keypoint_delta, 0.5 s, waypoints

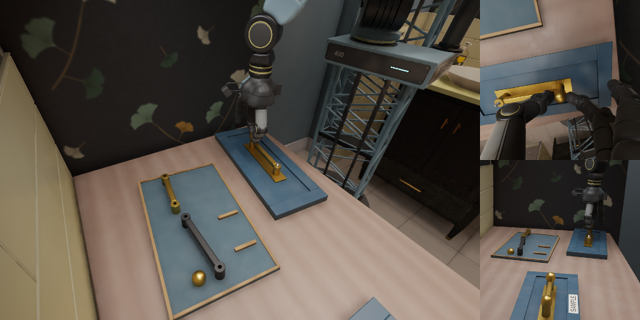R 63 383 633, 0 100 0, -22 0 98, 20, tips 0 -23 175, 30 95 176, 0 20 178, -30 94 176. Base. Camera 461, 3 61 79, 100 -5 0

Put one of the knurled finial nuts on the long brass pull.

R498501500475499521525499481t500507498i500500500m500489496r500500500 B500500500
